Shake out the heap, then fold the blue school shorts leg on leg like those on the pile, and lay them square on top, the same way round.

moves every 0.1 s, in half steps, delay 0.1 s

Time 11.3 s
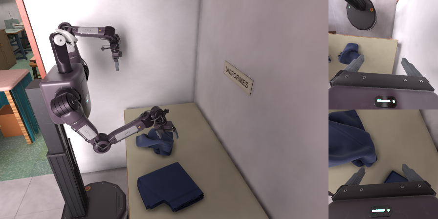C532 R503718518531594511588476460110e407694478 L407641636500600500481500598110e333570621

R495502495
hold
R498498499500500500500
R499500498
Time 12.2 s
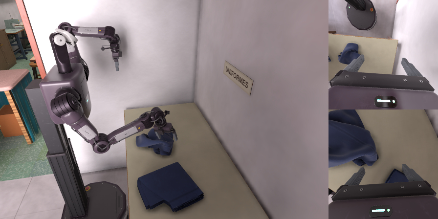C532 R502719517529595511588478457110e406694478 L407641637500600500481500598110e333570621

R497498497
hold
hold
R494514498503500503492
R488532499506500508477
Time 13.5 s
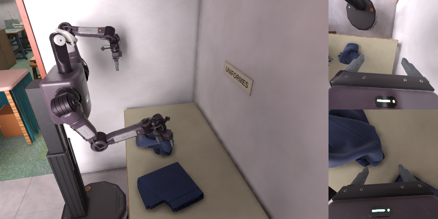C532 R499730518520596517589489456087e403695482 L407641636500600500481500598110e333570621

R492566508509502513500
R499566510
R504554509
R506542508
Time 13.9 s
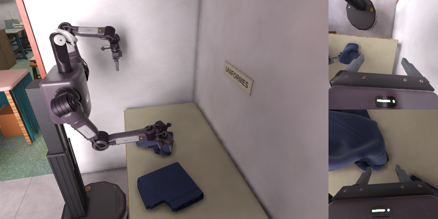C532 R499744520514597521589497455070e405694483 L407641637500600500481500598110e333570621

R505524504
R500508500
R498500499
hold
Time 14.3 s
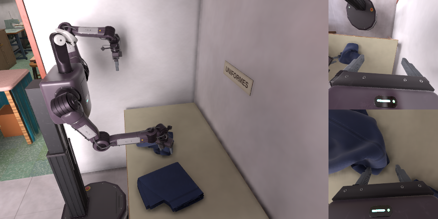C532 R500749521514597521589497455070e406694481 L407641637500600500481500598110e333570621

R499498498
hold
R501502498
R500506500
R500506500
R500508500500498500500
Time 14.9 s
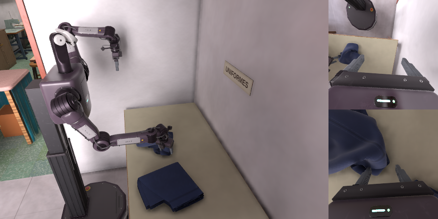C532 R500750522514597521589497455070e407694481 L407641637500600500481500598110e333570621

R500508500
R500508500e510498493
R501506498501500498500e508498492
R499504498
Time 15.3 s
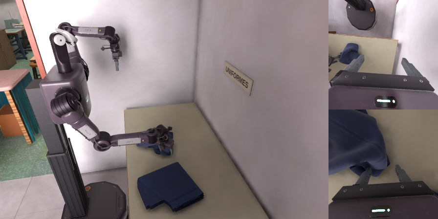C532 R500752522514597521589497455070e408693480 L407641637500600500481500598110e333570621

hold
hold
hold
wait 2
R502500501
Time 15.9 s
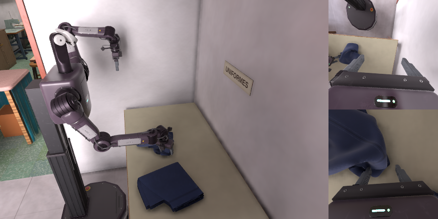C532 R500752522515597521589496455070e408693480 L407641637500600500481500598110e333570621

R505500504
R507500504
R507502504
R507502504502500501500
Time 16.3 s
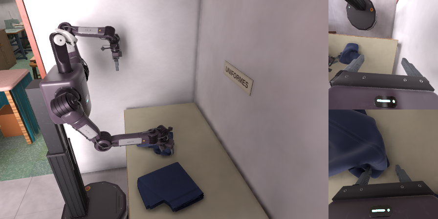C532 R501753523515597521589496455070e409693480 L407641636500600500481500598110e333570621

R505504504
R503506503
R502508501
R500510500
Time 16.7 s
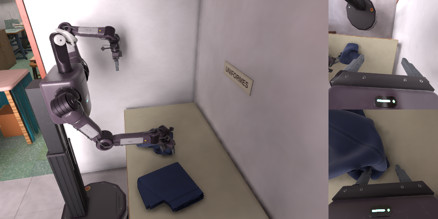C532 R503754524514597522590497456070e412691481 L407641637500600500481500598110e333570621

R500510500
R500512500
R498512499
R496512499
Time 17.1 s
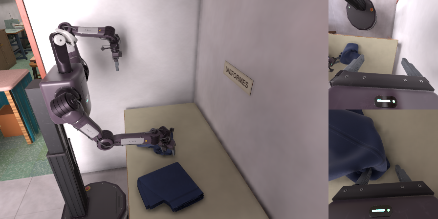C532 R504756524514596522589497455070e413691481 L407641636500600500481500598110e333570621

R499498498
hold
R498502499
hold
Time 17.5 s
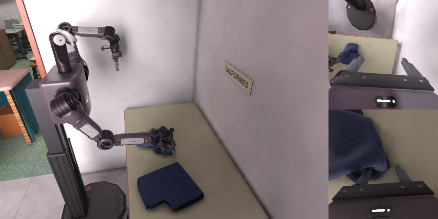C532 R504756525514597522590497456070e413691481 L407641637500600500481500598110e333570621

hold
hold
R496502499500500500460
R496502499500500500460
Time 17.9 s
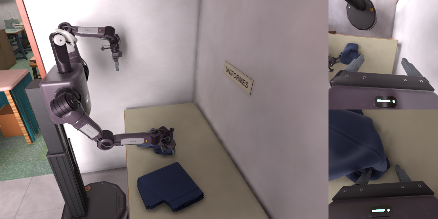C532 R504756524514597522590497456070e413691481 L407641636500600500481500598110e333570621

R496500499500500500460
hold
R499502498498502499460
R501500498499502498460
R499498498501500498490
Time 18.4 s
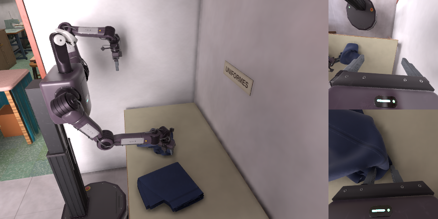C532 R503756525514597522589497455034e413691481 L407641637500600500481500598110e333570621

R499498498500500500490
R499498498500500500495
hold
R499498498500500500491
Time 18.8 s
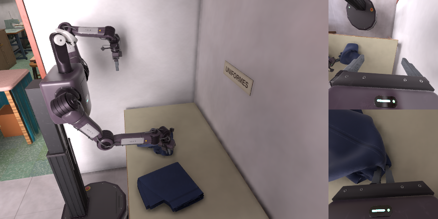C532 R503756525514597521589497455024e412691481 L407641637500600500481500598110e333570621

R499498498500500500490
R499498498500500500495
hold
hold
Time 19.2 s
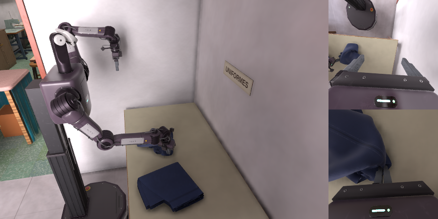C532 R503756525514597521589497455003e413691481 L407641637500600500481500598110e333570621

hold
hold
hold
hold
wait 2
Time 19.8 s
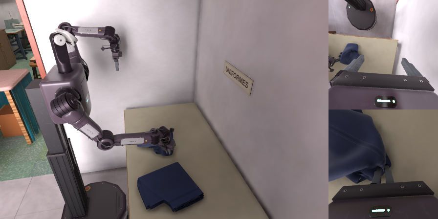C532 R504756524514597521589497455006e413691481 L407641637500600500481500598110e333570621

hold
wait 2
Re510496493
Re519492483
Re525490478
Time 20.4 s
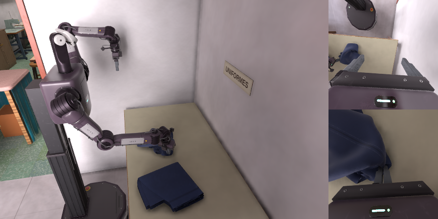C532 R503756525514597521589497455003e413691480 L407641637500600500481500598110e333570621

Re527486477
Re529484477
R498498499e531482478
R498498499502500501500e533480478
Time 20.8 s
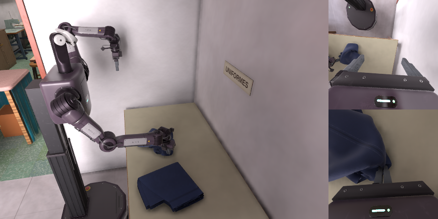C532 R504756524514597521589496455003e418689475 L407641636500600500481500598110e333570621

Re533478478
Re533476478
Re533474480
Re532470482
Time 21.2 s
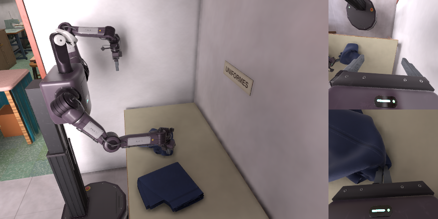C532 R503756525514597522589497455003e425685469 L407641637500600500481500598110e333570621

Re531470486
Re530470488
Re530468488
Re530468490
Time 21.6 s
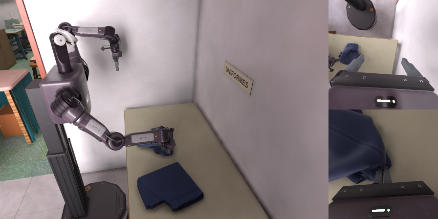C532 R503756525514597522589497455003e431679465 L407641637500600500481500598110e332570621

Re527468493
Re526468497
Re526466497
Re523466498
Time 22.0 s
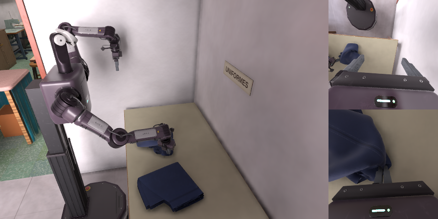C532 R503756525514597522589497455003e436672462 L407641637500600500481500598110e332570621

Re523466500
Re522466502
Re520468503
Re519466507
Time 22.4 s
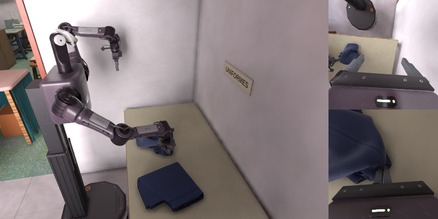C532 R503756525514597522589497455003e441665461 L407641637500600500481500598110e332570621

Re517464507
R498496499e516466509
R496482499501500498500e512476495
R495464503501502496500
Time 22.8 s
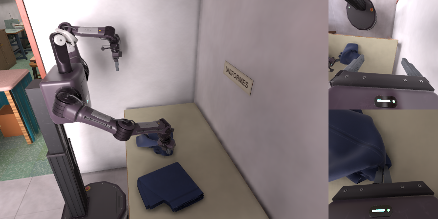C532 R503756525514597522589497455003e446656460 L407641637500600500481500598110e332570621

R495446505504504495500
R493430509504504493500
R491422510504504493500
R490418512504504493500
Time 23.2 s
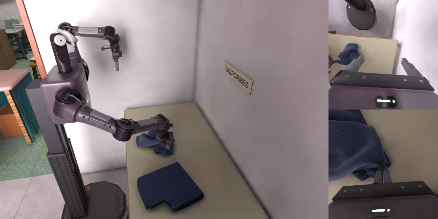C532 R503745526519595523588494453003e446653454 L407641636500600500481500598110e332570621

R492414514507508491500
R489414516507510490500e503472476
R489414516508512488500
R489414518510514486500
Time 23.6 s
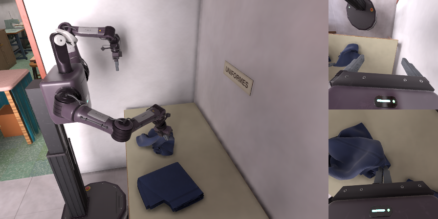C532 R501726530527593526585490447003e447648447 L407641637500600500481500598110e332570621

R489416518512516487500
R488414520512516487500
R488416520510516486500
R488414521511516484500e509466505
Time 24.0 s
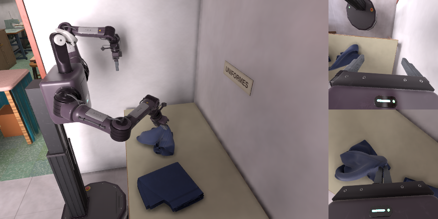C532 R499708534539587529577486437003e446644443 L407641636500600500481500598110e332570621

R488414521511516484500e511464505
R489414518511518484500e511468513
R487414517510518486500
R487410517512516487500e511458520
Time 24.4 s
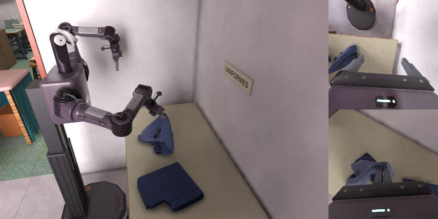C532 R496689539553579530566483427003e448637444 L407641637500600500481500598110e332570621

R489412516515514485500e509444511
R490414514518512486500e503436503
R488412513520512489500e501432504
R486410513520512489500e498434508
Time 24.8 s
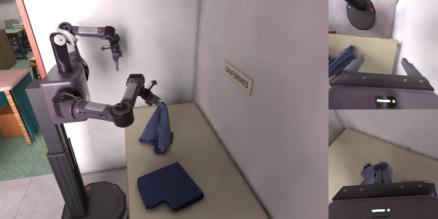C532 R494670543564570532556486418003e450625447 L407641637500600500481500598110e332570621

R488410513520512489500e495430511
R488412513520512489500e493438510
R488410513520512487500e489436511
R489410511520512487500e482428512
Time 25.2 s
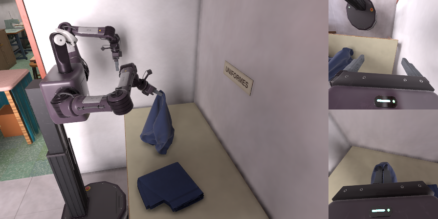C532 R492651547573559535547494412003e449611449 L407641637500600500481500598110e332570621

R487410509520512487500e480432513
R487408509520512487500e477434514
R487408509520512489500e473434515
R489408509520512489500e480454519
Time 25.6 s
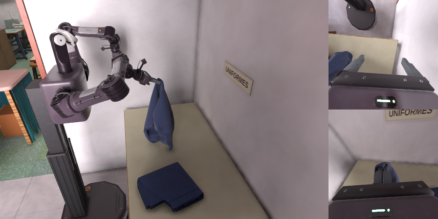C532 R490631549581546536539503408003e444595452 L407641637500600500481500598110e333570621

R492416506518510488500e506504523
R495442503513506491500e518526518
hold
R499494496
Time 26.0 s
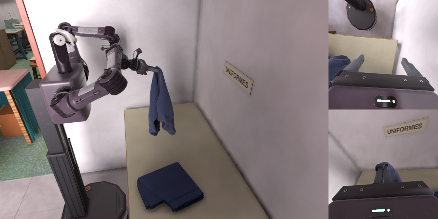C532 R488614552586536535533513406003e444592456 L407641637500600500481500598110e333570621

hold
hold
hold
hold
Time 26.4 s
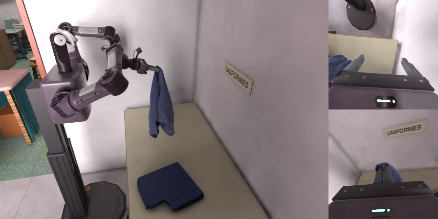C532 R489614551587535535533513406003e444592456 L407641636500600500481500598110e332570621

hold
hold
hold
hold
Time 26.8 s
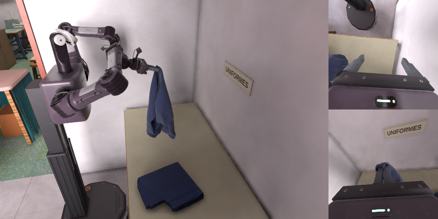C532 R489614552587535535533513406003e444592456 L407641637500600500481500598110e333570621

hold
hold
hold
hold
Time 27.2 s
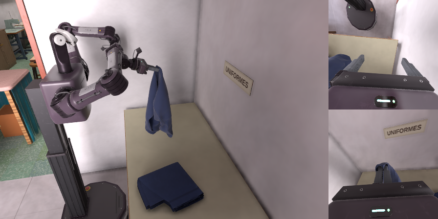C532 R488614552587535535533513406003e444592456 L407641637500600500481500598110e332570621

hold
hold
hold
hold
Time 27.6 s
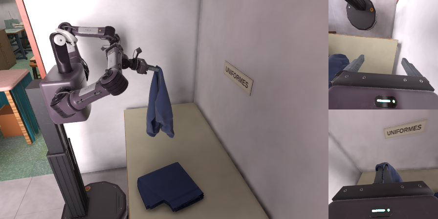C532 R489614552587535535533513406003e444592456 L407641637500600500481500598110e333570621

hold
hold
hold
hold
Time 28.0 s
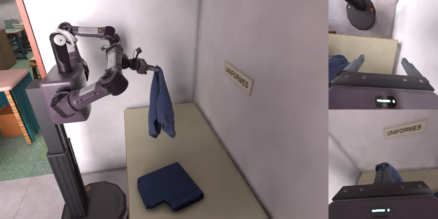C532 R489614552587535535533513406003e444592456 L407641637500600500481500598110e333570621

hold
hold
hold
hold
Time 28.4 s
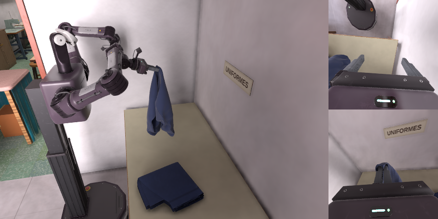C532 R488614552587535535533513406003e444592456 L407641637500600500481500598110e333570621

hold
hold
hold
hold
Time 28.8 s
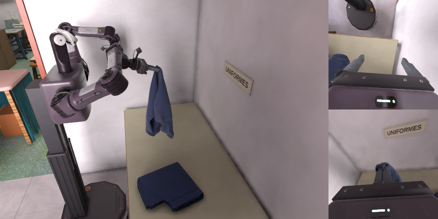C532 R488614552587535535533513406003e444592456 L407641637500600500481500598110e333570621

hold
hold
hold
hold
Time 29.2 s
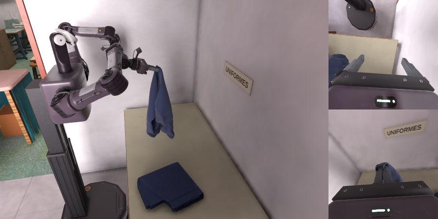C532 R489614552587535535533513406003e444592456 L407641637500600500481500598110e333570621

hold
hold
hold
hold
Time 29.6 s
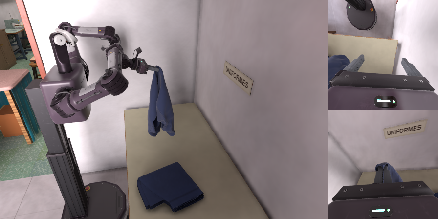C532 R488614552587535535533513406003e444592456 L407641637500600500481500598110e333570621

hold
hold
hold
hold
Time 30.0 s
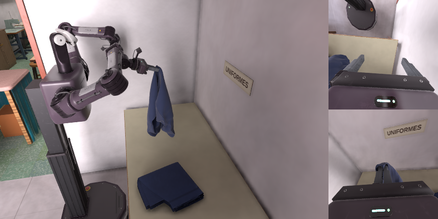C532 R488614552587535535533513406003e444592456 L407641637500600500481500598110e333570621

hold
hold
hold
hold
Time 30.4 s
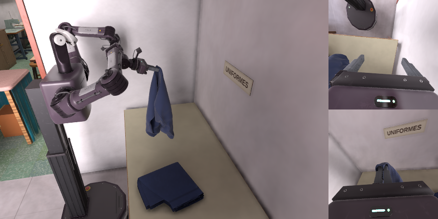C532 R489614552587535535533513406003e444592456 L407641637500600500481500598110e333570621

hold
hold
hold
hold
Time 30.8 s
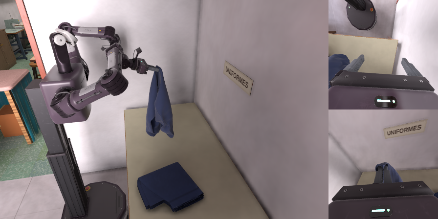C532 R488614552587535535533513406003e444592456 L407641637500600500481500598110e333570621

hold
hold
hold
hold
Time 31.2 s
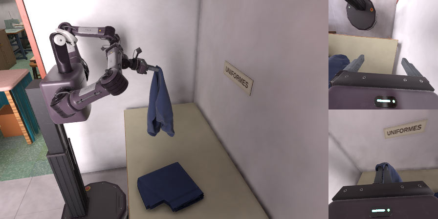C532 R488614552587535535533513406003e444592456 L407641637500600500481500598110e333570621

hold
hold
hold
hold
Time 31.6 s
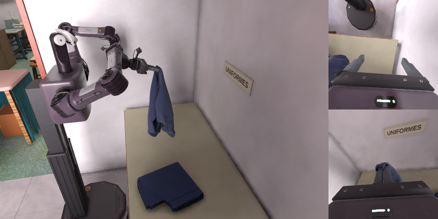C532 R489614552587535535533513406003e444592456 L407641637500600500481500598110e333570621

hold
hold
hold
hold
